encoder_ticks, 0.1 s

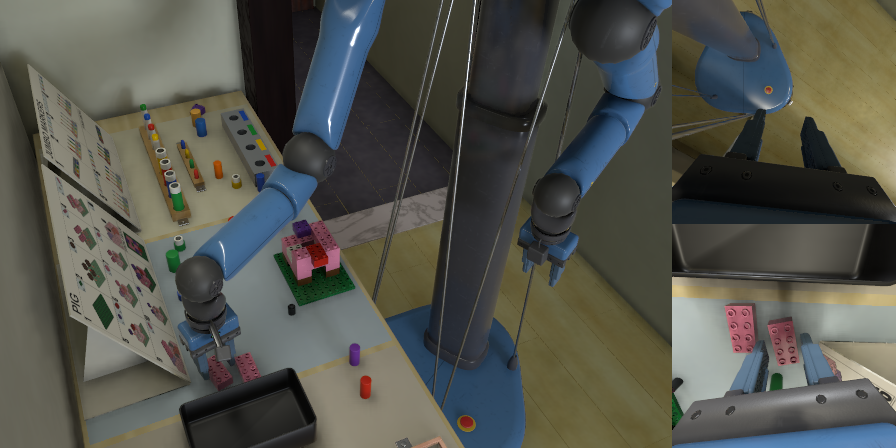R joints -4 25 64 0 -88 111, 580 -182 41, 0 1 -100, 95 -30 0, 42. L joints -2 -56 141 0 -97 -3, 73 217 108, -19 1 -98, 9 100 -1, 46. Torso joints 720. Base. Camera 1059 440 1056, -60 -44 -67, -59 81 0
2006,2329,2773,2053,1042,3313,42,2031,1415,3655,2044,950,2008,46,720,0,0,2048

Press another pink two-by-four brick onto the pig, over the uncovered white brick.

2004,2333,2730,2048,1083,3310,2,2031,1415,3655,2044,950,2008,46,720,0,0,2048
